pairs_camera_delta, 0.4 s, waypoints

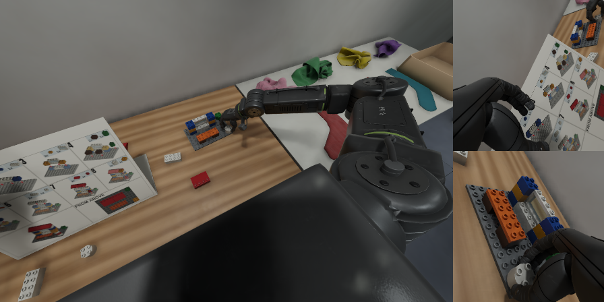R 8 -101 673, 1 50 87, -88 -41 25, 25, tips 14 20 104, 20 57 106, 5 58 105, -9 36 47, -18 35 43. L -489 74 238, 0 50 86, -13 86 -50, 44, tips 13 -11 104, 20 -67 105, 5 -68 106, -9 -34 55, -18 -33 50. Base. Camera 560, 0 -51 -86

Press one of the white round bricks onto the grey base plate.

R: position x=+0 y=+3 z=+5 rotation rx=+0.1 ry=+0.0 rz=+0.0 grip=-15 thumb thumb_x=+2 thumb_y=+21 thumb_z=-6 index index_x=-2 index_y=-10 index_z=-3 middle middle_x=+0 middle_y=-10 middle_z=-3 ring ring_x=+0 ring_y=+0 ring_z=+0 little little_x=+0 little_y=+0 little_z=+0 | L: position x=+0 y=+0 z=+0 thumb thumb_x=+0 thumb_y=+0 thumb_z=+0 index index_x=+0 index_y=-1 index_z=+0 ring ring_x=+0 ring_y=+0 ring_z=+0 little little_x=+0 little_y=+0 little_z=+0 | base forward=+0 left=+0 turn_left=+0.0
